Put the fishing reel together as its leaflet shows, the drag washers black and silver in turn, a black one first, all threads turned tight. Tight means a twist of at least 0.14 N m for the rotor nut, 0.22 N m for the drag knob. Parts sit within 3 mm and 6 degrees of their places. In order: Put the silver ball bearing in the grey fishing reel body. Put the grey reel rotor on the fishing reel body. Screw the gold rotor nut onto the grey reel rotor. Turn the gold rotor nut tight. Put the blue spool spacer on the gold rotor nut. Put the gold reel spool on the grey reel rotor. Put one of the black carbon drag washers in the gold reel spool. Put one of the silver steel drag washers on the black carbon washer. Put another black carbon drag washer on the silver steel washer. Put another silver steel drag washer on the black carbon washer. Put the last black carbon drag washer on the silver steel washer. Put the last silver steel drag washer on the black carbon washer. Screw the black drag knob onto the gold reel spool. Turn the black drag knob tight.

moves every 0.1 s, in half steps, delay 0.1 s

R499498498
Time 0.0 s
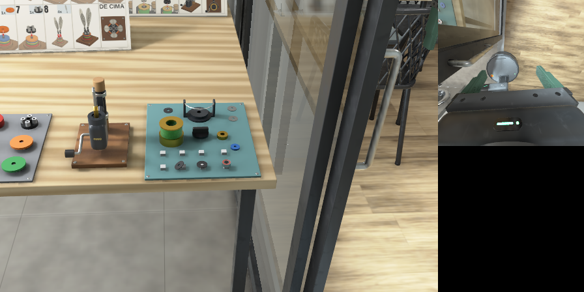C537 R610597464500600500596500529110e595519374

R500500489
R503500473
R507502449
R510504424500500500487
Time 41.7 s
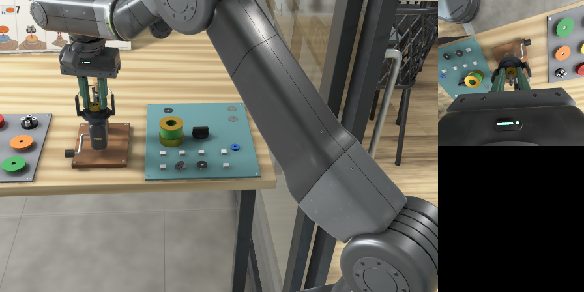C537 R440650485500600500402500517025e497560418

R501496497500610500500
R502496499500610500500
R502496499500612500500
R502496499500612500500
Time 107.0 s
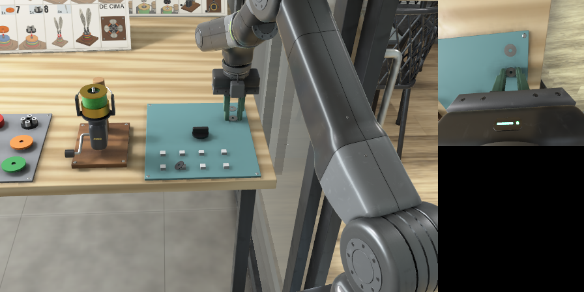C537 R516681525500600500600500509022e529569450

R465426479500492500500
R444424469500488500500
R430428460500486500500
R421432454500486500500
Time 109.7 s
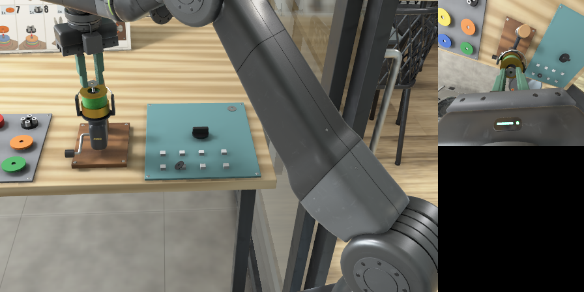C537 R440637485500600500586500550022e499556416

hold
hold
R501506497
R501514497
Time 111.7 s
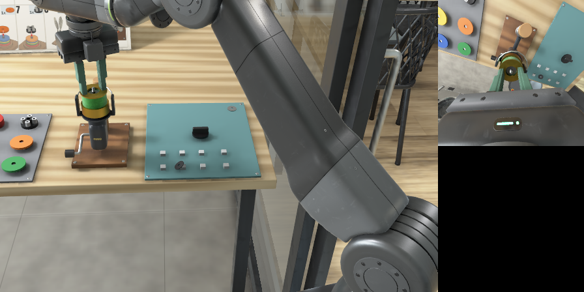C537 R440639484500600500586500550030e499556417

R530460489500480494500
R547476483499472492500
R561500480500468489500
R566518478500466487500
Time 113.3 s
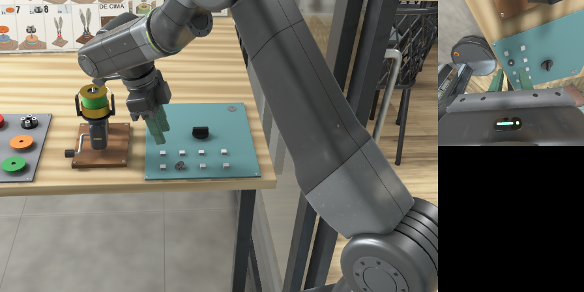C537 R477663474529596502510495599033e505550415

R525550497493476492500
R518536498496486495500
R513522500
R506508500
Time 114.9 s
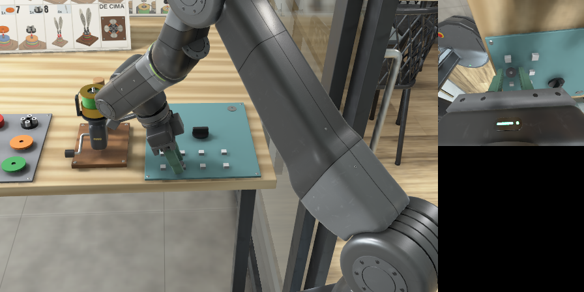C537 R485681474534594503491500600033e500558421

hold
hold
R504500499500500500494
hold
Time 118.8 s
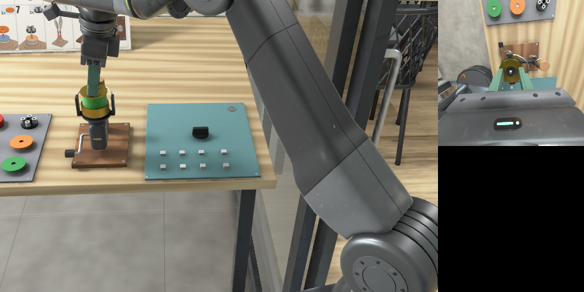C537 R440640485485599498491500600033e504552417

hold
hold
hold
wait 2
R506486500500500500503
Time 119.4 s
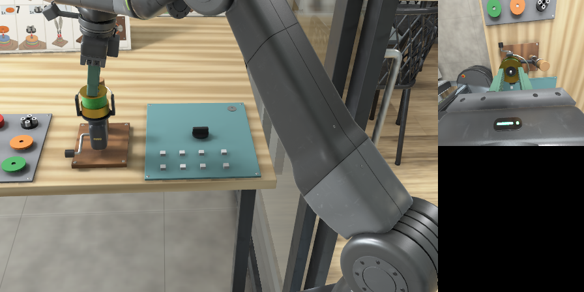C537 R440640485485599498491500600030e504552417

R514474503
R534474517
R557484532501500497500
R578502550
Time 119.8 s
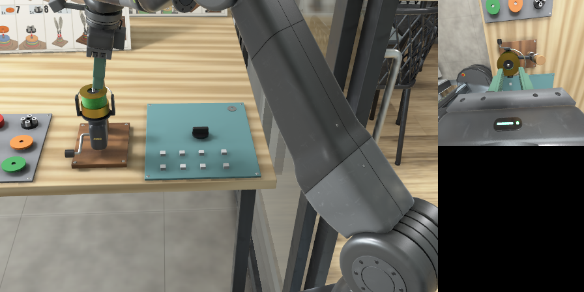C537 R444636487485599498490500600033e506550417

R590516559500500496500
R596526563500500496500
R593532562500500494500
R592536560500500494500
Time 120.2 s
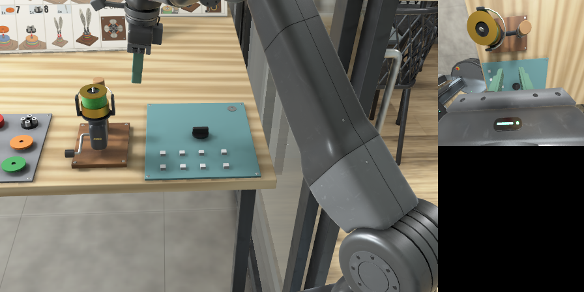C537 R463640500488599499490500600033e512550423

R590538561502500495500
R590540561502500495500
R588544559502500495500
R586546560500500494500
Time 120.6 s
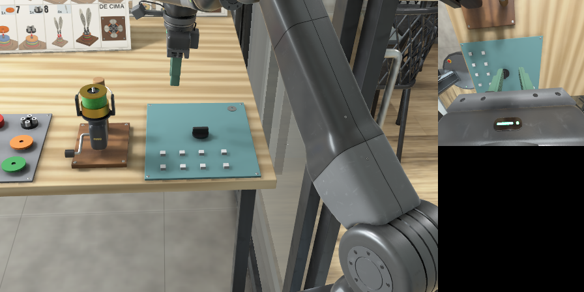C537 R482649513492600499490500600033e518555433

R587548558500500494500
R585552556502500495500
R582556555502500495500
R579560554502500495500
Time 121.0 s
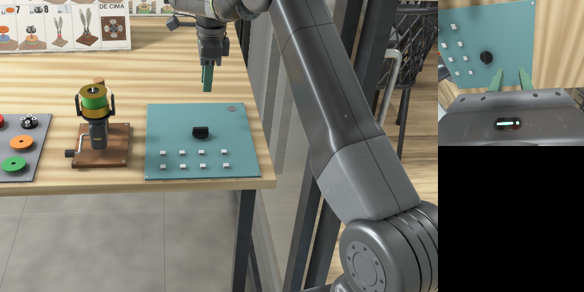C537 R501660526496600499490500600033e524562443

R574564550502500495500
R556558537500500496500
R535548521
R516530509
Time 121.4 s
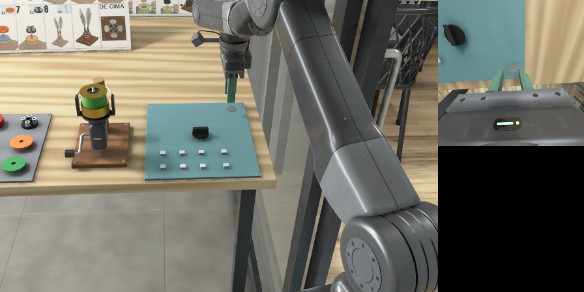C537 R514674536500600499490501600033e529573453

R507516502
hold
hold
hold
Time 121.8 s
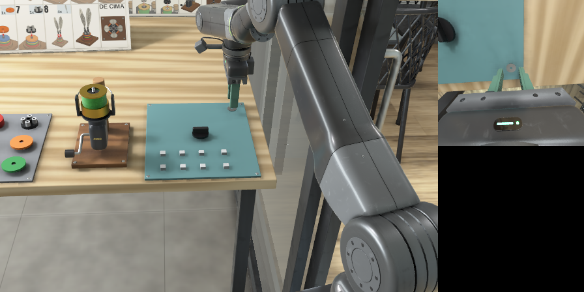C537 R516677536500600500490500600033e530576455

hold
hold
R499498498
hold
hold
R499500498
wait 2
R501508497
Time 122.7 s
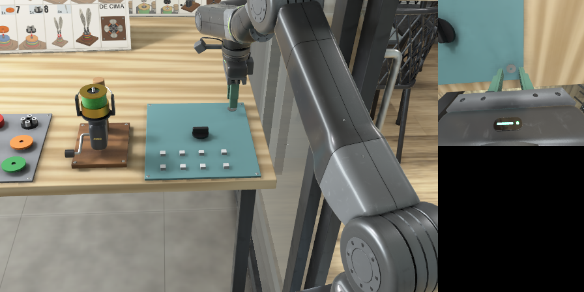C537 R515677536500600500490500600033e529576455

R501518497
R501522497
R502518499
R501510497
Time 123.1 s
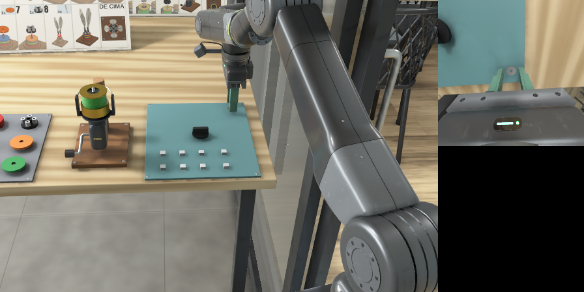C537 R515680536500600500490500600033e529578455

hold
hold
R500500500500502500491
hold
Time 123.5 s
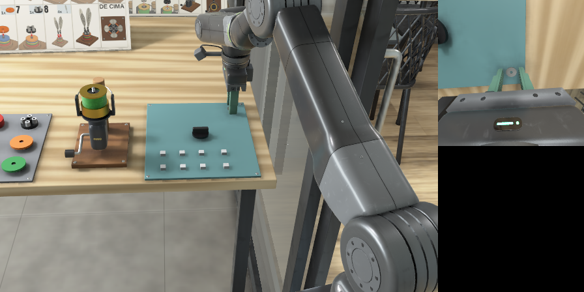C537 R515682536500600500490500600034e529579456

hold
R501500497
R501500497500498500493
hold
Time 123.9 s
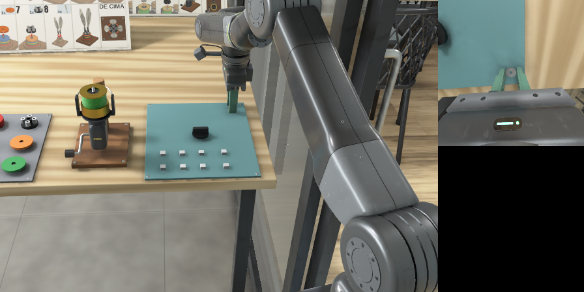C537 R515682536500600500491500600025e529579456

R501502497500500500500
hold
hold
R501486497
R499470496
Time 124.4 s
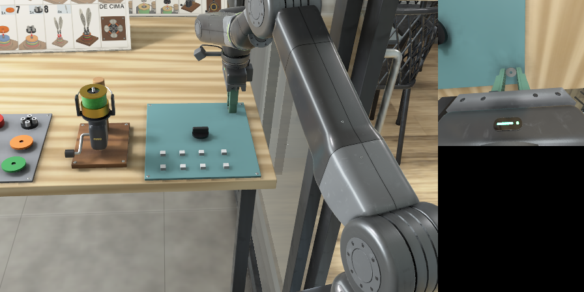C537 R515682536500600500491500600023e529579456

R487446488
R470430477
R451426465
R437430455
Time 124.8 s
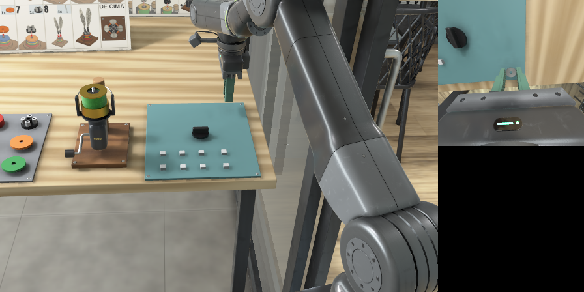C537 R512672534500600500491500600023e528572452

R430438449
R428442448
R425446447
R424448445
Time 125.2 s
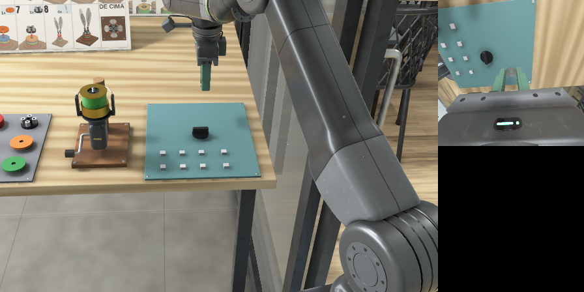C537 R496657523500600500491500600023e522563443

R424452443
R422454443
R420456444
R419458442
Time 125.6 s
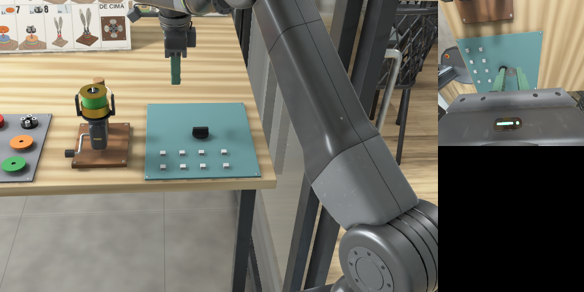C537 R478647511500600500491500600023e516557433

R420460440
R421462442
R419464442
R418470440
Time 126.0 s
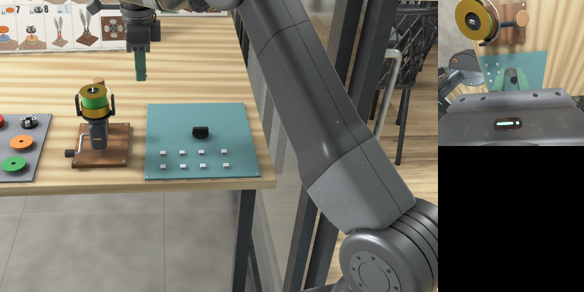C537 R461639499500600500491500600023e509554425

R418476440
R424482445
R442494457
R464504471
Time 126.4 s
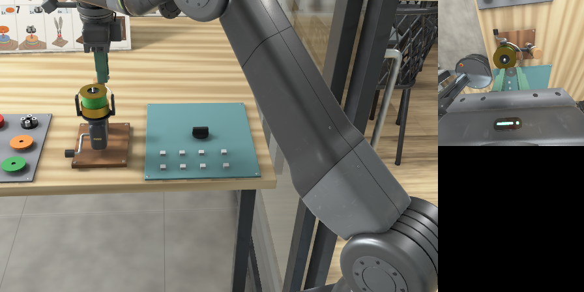C537 R443635487500600500491500600023e502555418

R484508485
R495506493
hold
R504500499
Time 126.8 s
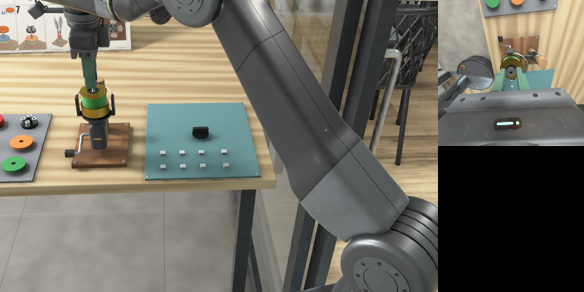C537 R439636484500600500491500600023e499556416

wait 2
R502498499
hold
R504502499
R504508499
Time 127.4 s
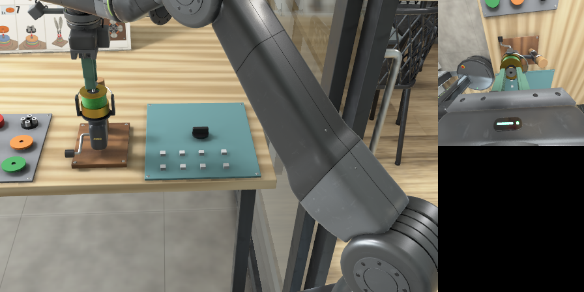C537 R439637484500600500491500600023e499556416

R504514500
R502516499
R502510499
hold
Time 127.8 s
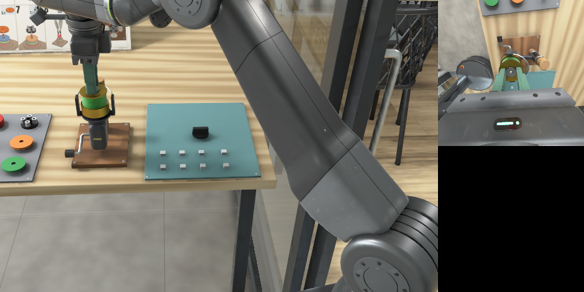C537 R440640485500600500491500600023e498557417

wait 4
R504498499
hold
hold
R504498499502500499510
R504498499502500499507
hold
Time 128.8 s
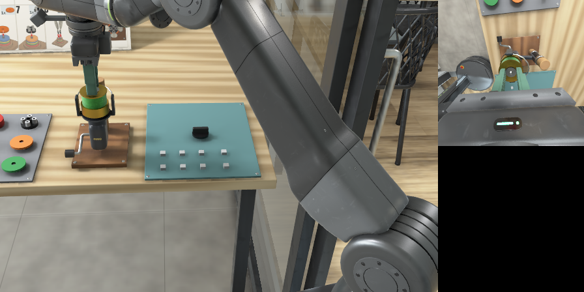C537 R440640485500600500491500600023e498557417

hold
hold
hold
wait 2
R504484499500500500522
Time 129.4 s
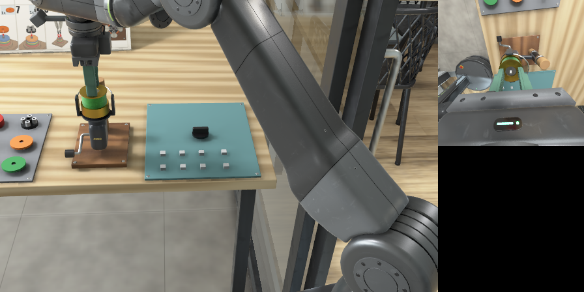C537 R440640485500600500491500600030e498557417

R509470501500498500500
R529462509500492500500
R551466517498482501500
R573478524498472501500
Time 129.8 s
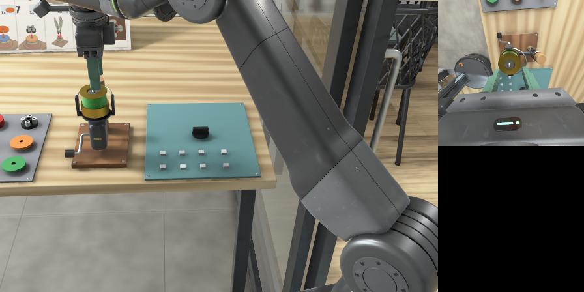C537 R444635486501600500486500599052e500555416

R587492528500464500500
R592504530500460500500
R593514532500460500500
R590526531500462500500
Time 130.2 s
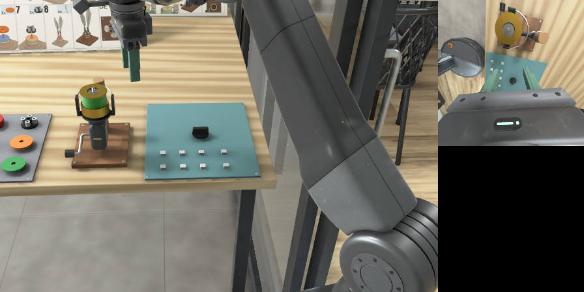C537 R462634492500600500460500592052e510549418

R588534530500462500500
R585540528502462499500
R580548526502462499500
R573558524500460500500
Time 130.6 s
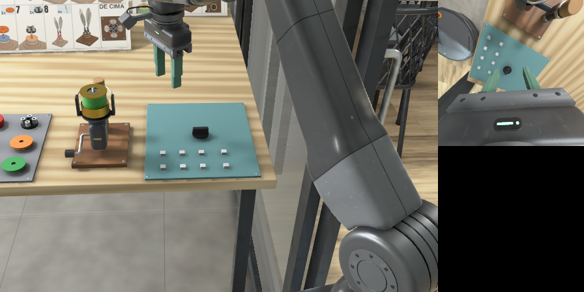C537 R480642499500600500436500577052e518546422

R566566523500460500500
R556574518500462500500
R545580513500462500500
R531576508500468500500
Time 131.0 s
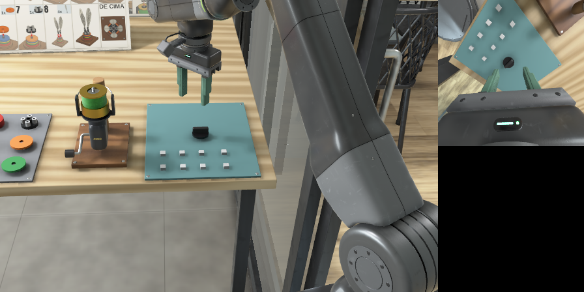C537 R493657504500600500417500555052e521549429

R518566504502476499500
R507544502
R504526499500496500500
R501510497
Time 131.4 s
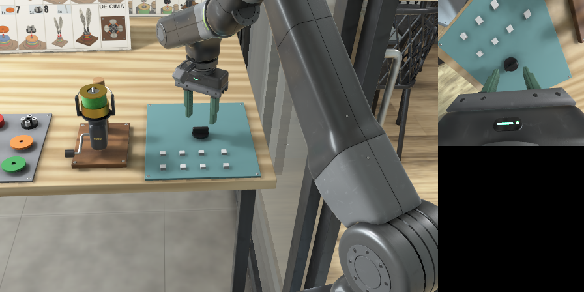C537 R496670505500600500409500542052e520555434

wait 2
R502498499
R502500499
R502508499
R501518497
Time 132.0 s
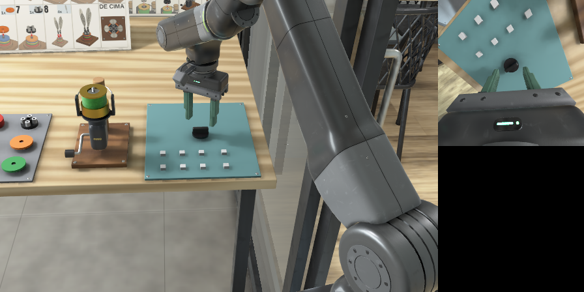C537 R496671505500600500409500542052e520556435

R501532497
R501540497
R500534500
R502520499
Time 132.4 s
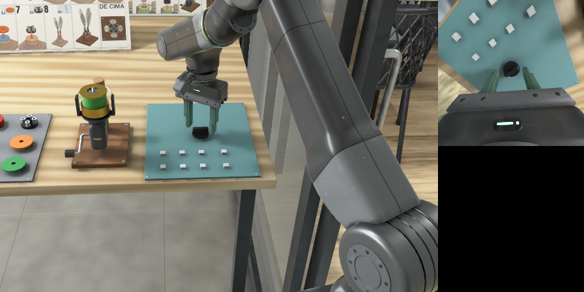C537 R496678505500600500409500542052e519559437

R502508499
hold
hold
R501498497503500501481
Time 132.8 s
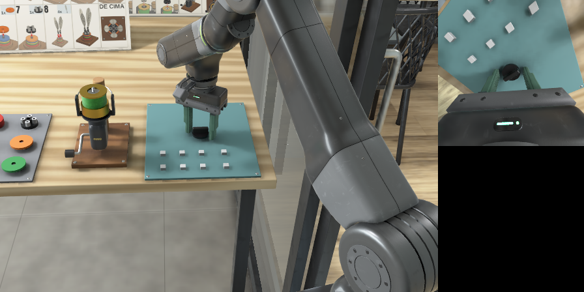C537 R496681505500600500409500542052e518561438

hold
R501498497500500500500
hold
hold
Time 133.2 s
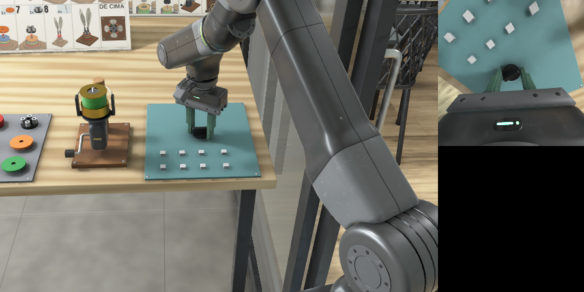C537 R496681505500600501409500542040e518561438

hold
R502498499500500500494
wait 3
R502484499
R499464498500498500500
R494438496500488500500
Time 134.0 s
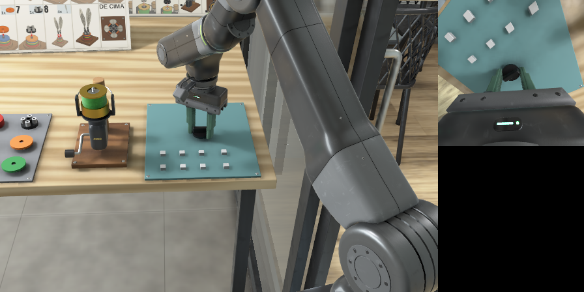C537 R496680505500600500409500542038e518560438

R486420492500478500500
R474414488500470500500
R463420486500466500500
R453426483500462500500
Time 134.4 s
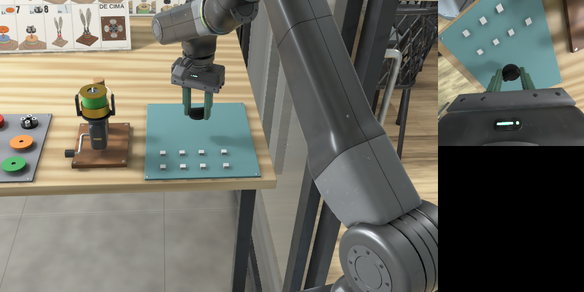C537 R493664503500600500404500529038e520553432

R447430479500462500500
R442434476500462500500
R438438476498462501500
R435444475498462501500
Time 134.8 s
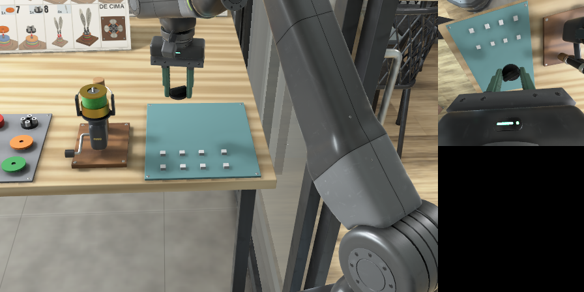C537 R481649500500600501400500501038e518548425

R433448474500462500500
R430452470500462500500
R428456471500464500500
R426462472501464502500
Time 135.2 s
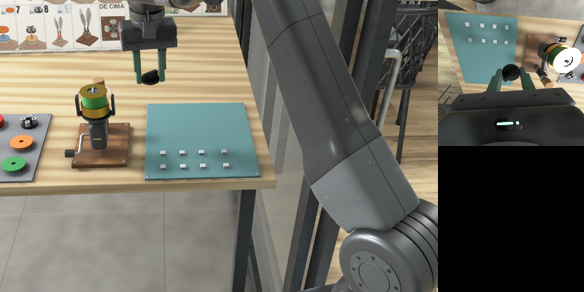C537 R466638494501600500404501472038e513548420

R423468471499462503500
R423478469498462501500
R425488470500466500500
R444506476500476500500
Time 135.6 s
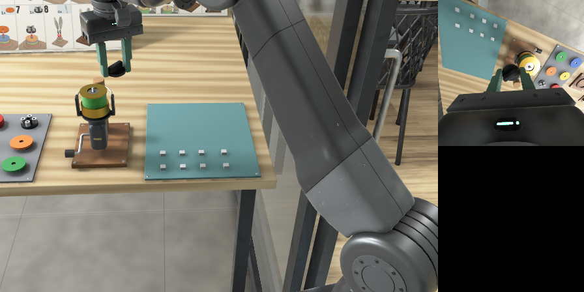C537 R449631488500600500415500447038e505551417

R465516485501486502500
R485518493501492502500
R497510497
R501504497
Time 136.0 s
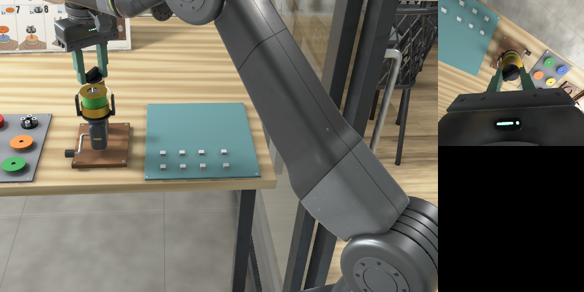C537 R440634485500600500423500436038e500555416

hold
hold
R504498499
R504500499
R504506499
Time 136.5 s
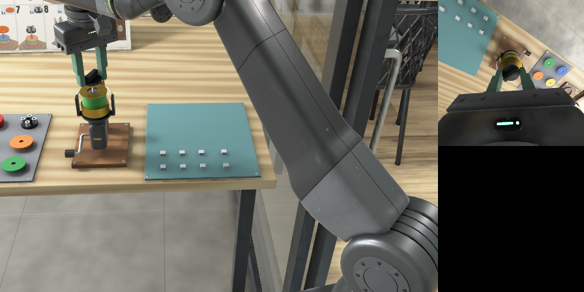C537 R440635485500600500423500436038e499555416

R504514499
R504518499
R504516499
hold
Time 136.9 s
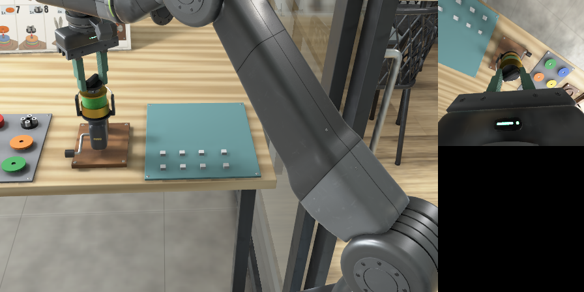C537 R440638485500600500423500436038e499556416

hold
R503500501
hold
R502500499500504500500
R502500499500528500500
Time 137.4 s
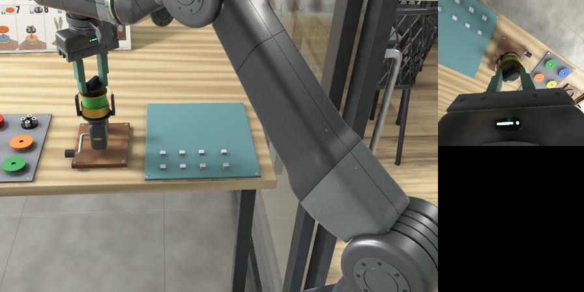C537 R440639484500600500423500436038e499556417

R503500501500556500500
R503500501500582500500
R503500501500602500500
R503500501500610500500
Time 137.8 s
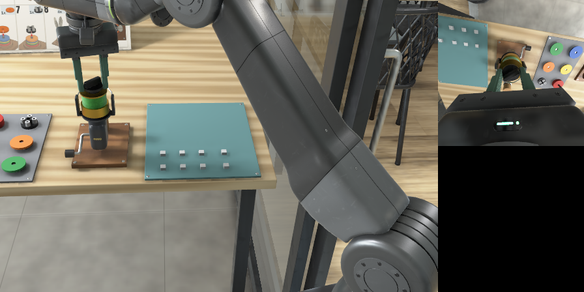C537 R440639484500600500403500477038e499556417

R503500501500612500500
R503500501502614499500
R503500501500614500500
R503500501500614500500
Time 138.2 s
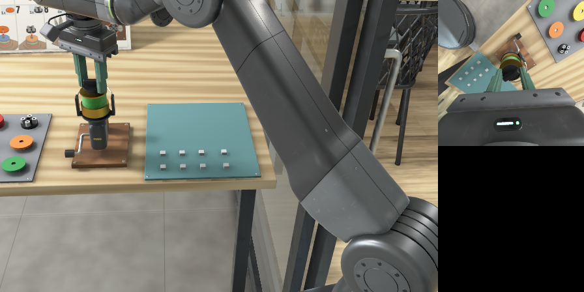C537 R440639484500600500417500556038e499556417

R504500500500612500500
R504500500500612500500
R504500500500614500500
R504500500500614500500
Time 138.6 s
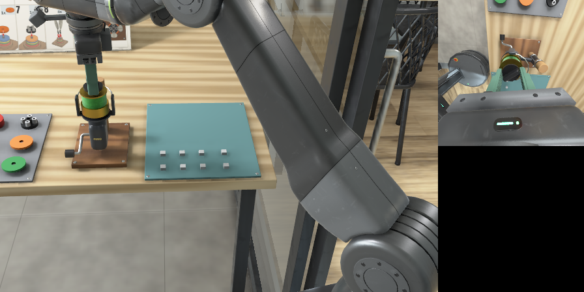C537 R440639485499600500486500599038e499556417

R504500499500614500500
R504500499500612500500
R504500499500612500500
R504500499500614500500
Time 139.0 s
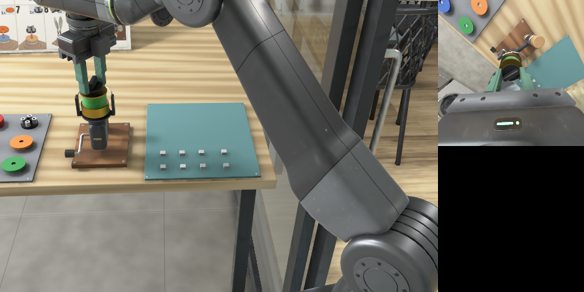C537 R440639485500600500563500577038e499556417

R504500499500614500500
R504500499500612500500
R504500499500612500500
R504500499500612500500
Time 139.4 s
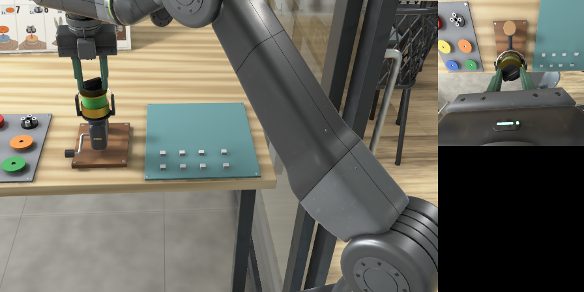C537 R440639485500600500600500505038e499556417

R502500499500612500500
R502502499501612502500
R502502499501612502500
R502502499500612500500
